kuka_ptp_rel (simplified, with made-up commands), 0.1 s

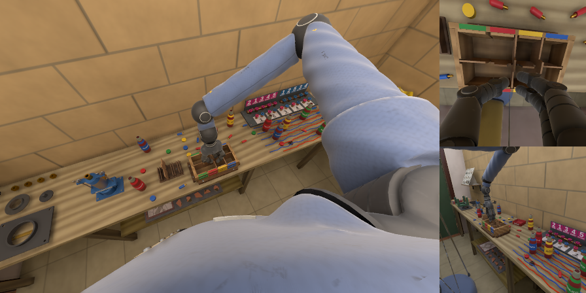R joints 89 25 -121 121 -67 -18 -95, 539 -98 945, 2 -7 -100, 15 -99 7, 13, tips 0 -18 177, 15 17 178, -15 17 178. Torso joints 926. Base. Head -15 57. Camera 125 -24 1728, 52 -14 -84, -26 -97 0

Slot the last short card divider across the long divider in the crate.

PTP_REL {A1 0.35, A2 -1.49, A3 0.79, A4 -0.89, A5 -0.05, A6 1.14, A7 0.67}
SET_torso({t1 -1.0})
